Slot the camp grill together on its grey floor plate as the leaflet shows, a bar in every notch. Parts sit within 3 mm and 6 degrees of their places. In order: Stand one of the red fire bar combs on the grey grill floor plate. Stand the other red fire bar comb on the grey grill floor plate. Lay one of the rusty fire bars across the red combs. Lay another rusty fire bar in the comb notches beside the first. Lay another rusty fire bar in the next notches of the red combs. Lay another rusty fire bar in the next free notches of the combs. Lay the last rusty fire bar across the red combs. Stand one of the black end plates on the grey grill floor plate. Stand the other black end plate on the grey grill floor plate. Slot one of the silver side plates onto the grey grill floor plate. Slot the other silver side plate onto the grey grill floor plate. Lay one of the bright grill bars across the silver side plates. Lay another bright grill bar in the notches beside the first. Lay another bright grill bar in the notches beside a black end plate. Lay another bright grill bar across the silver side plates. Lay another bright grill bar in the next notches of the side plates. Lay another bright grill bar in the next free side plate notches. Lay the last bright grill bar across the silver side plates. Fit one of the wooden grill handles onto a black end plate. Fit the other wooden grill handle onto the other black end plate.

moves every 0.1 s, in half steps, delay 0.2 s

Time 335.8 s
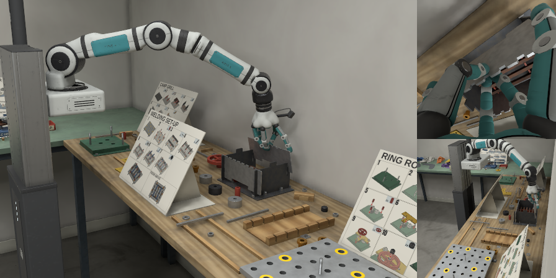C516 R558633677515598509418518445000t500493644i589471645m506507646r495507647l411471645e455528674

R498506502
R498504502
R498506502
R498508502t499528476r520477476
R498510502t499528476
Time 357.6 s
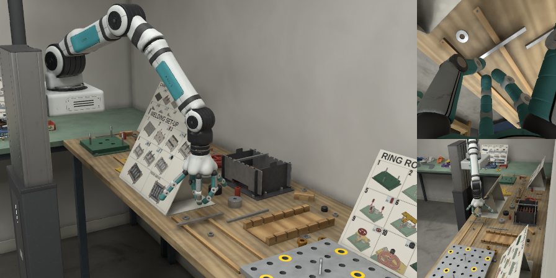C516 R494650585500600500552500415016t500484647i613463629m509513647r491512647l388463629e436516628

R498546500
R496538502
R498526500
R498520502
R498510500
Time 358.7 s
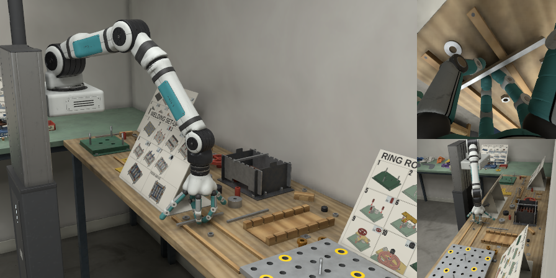C516 R495663585500600500552500415013t500486647i613463629m509512647r491512647l388463629e438525626

Rt500502499m499499499r501499499
Rt500511493i497501502m495492494r506492494l502501502
Rt500519486i494502505m490485488r510485488l504502504
Rt500525481i494502505m487481484r513481484l506502505
Rt500523483i494502505m487482486l506502505
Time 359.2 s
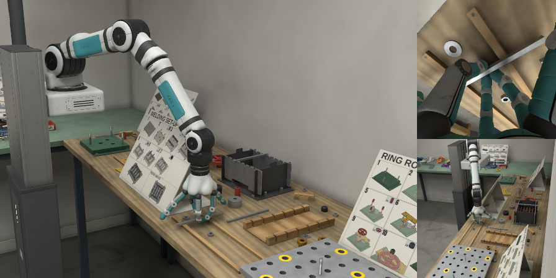C516 R495663585500600500552500415006t500490647i611464631m507510646r493509647l388464630e438525626

Ri494502505l506502505
Ri494502504l506502505
Ri494502504m488482486l506502504
Ri494502504l506502504
R498496502i493502504l507502504
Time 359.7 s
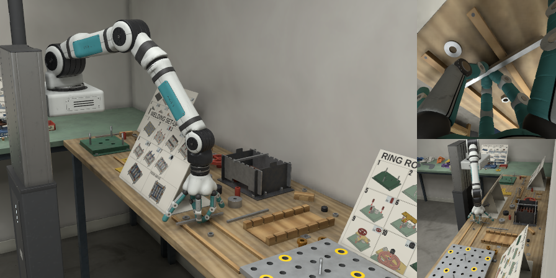C516 R495663585500600500552500415004t500491646i602467638m506509646r494509646l397467637e438525626

R498492502i493502504l507502504
R498486500i493502504l507502504
R498482500i495502503l507502503
R498476500
R499458494
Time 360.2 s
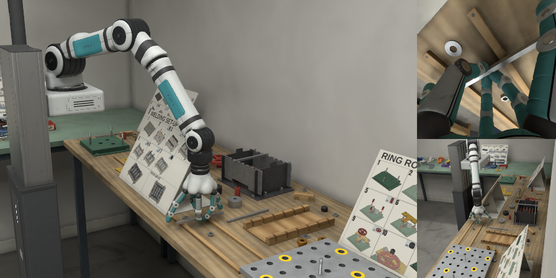C516 R495661585500600500552500415004t500491646i592470644m506509646r494509646l407470643e438524626

R503440490
R503418490
R501402494
R499392504
R494392513
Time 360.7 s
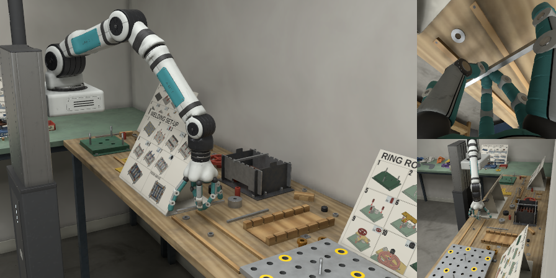C516 R495646583500600500552500415004t500491646i590471645m506509646r494509646l411471645e434512628

R478396515
R471404512
R505424511
R550448514502498502500
R585478519
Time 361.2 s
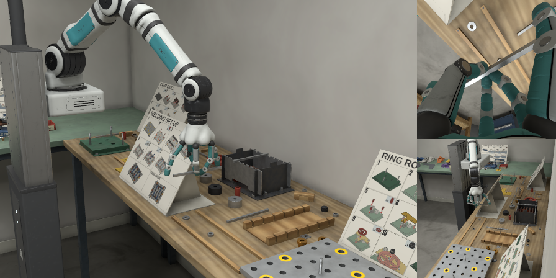C516 R492619586500600500552500415004t500491646i590471645m506509646r494509646l411471645e426495635

R600500526502500502500
R601508536502500502500
R593508547
R579510563502498500500
R564510579
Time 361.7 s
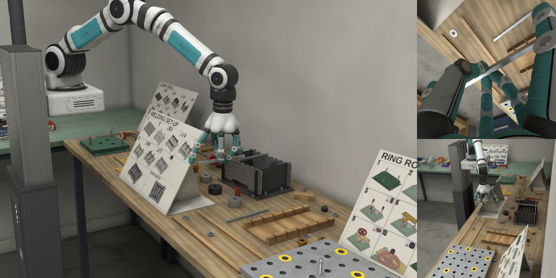C516 R516616592498600502553503415004t500491646i590471645m506509646r494509646l411471645e439510638

R550510590502498500500
R537510598504498499500i499500500m489481485r511481485
R523512604
R515510605504500499500
R509508606
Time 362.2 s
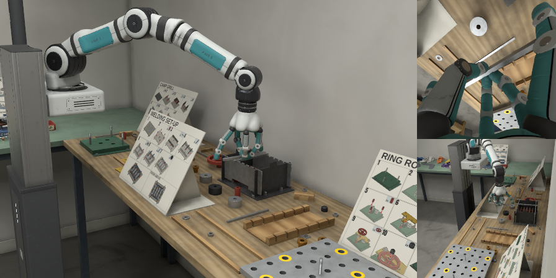C516 R533620618498600504554505416004t500491646i589471645m506509646r494509646l411471645e446516648

R507510606502498502500
R505510606502498502500
R503510606504498501500
R503508606
R503510606
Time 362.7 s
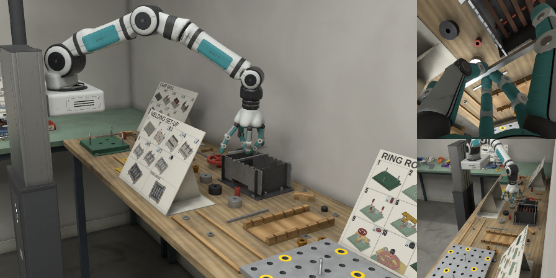C516 R536624647496600507555508417004t500491646i589471645m506509646r494509646l411471645e449514660

R503510606504498501500
R505512602
R503528584
R500544563502500500500
R500546532
